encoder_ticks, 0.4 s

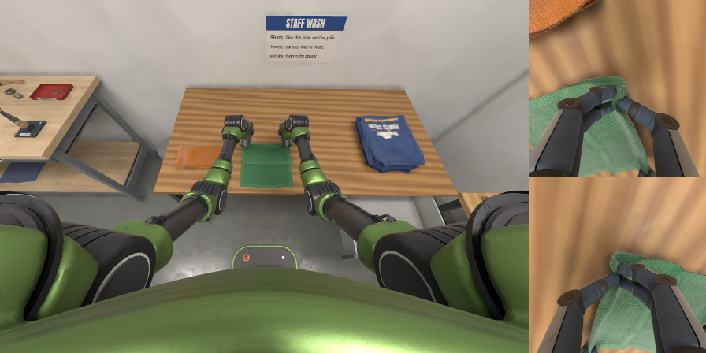R joints -8 29 65 12 -56 160, 702 -111 870, 0 0 -100, -91 -41 0, 0, tips 0 -6 141, 12 8 144, -12 8 145. L joints -10 30 64 12 -55 161, 704 94 870, 0 0 -100, 90 -43 0, 1, tips 0 8 143, 12 -9 145, -12 -10 145. Torso joints 678. Base. Head 0 63. Camera 102 0 1663, 45 0 -89, 0 -100 0
1953,2377,2789,2189,1415,3872,0,0,-6,141,12,8,144,-12,8,145,1935,2386,2776,2183,1424,3880,1,0,8,143,12,-9,145,-12,-10,145,678,0,0,2048,2047,2765

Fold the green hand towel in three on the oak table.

1953,2368,2808,2187,1408,3875,0,0,10,133,12,-7,137,-12,-6,138,1933,2376,2795,2181,1416,3883,0,0,-10,133,12,5,138,-12,5,139,678,62,1,2048,2047,2765
